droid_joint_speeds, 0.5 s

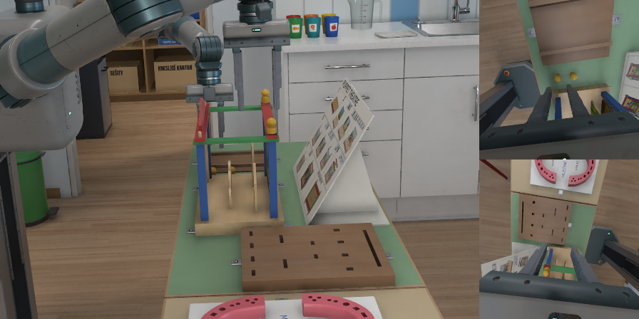R joints 120 43 -103 108 -68 90 -27, 550 -223 308, 0 0 -100, -100 0 0, 60. L joints 89 63 -99 134 85 -76 -19, 435 267 79, 0 -14 -99, 100 0 0, 38. Torso joints 660. Base. Camera 501 -1658 660, 0 95 -31, 100 -2 -4

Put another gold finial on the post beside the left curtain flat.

[0.00, 0.00, 0.00, 0.00, 0.00, 0.00, 0.00, 0.53, -0.09, -0.01, -0.03, -0.02, -0.10, 0.05, 0.00, 0.70, 0.000, 0.000, 0.000, 0.000]
